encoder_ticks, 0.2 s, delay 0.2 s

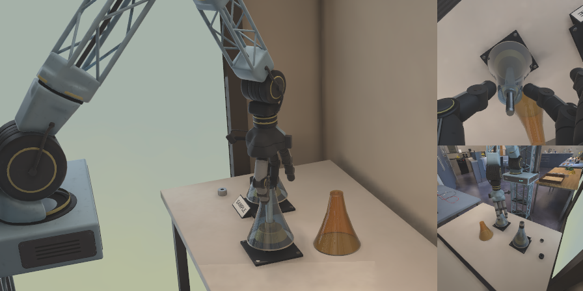R joints -8 34 15 115 -16 32 -20, 613 201 176, 0 0 -100, 59 81 0, 40, tips 0 -33 176, 30 97 176, 0 30 178, -30 101 174. Torso joints 541. Base. Camera 151 -1280 902, 21 91 -36, 97 -25 -7
1962,2439,2223,3359,1862,2414,1823,40,0,-33,176,30,97,176,0,30,178,-30,101,174,541,0,0,2048

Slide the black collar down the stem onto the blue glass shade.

1967,2426,2229,3359,1867,2427,1819,49,0,-37,176,30,122,159,0,35,178,-30,123,158,541,0,0,2048
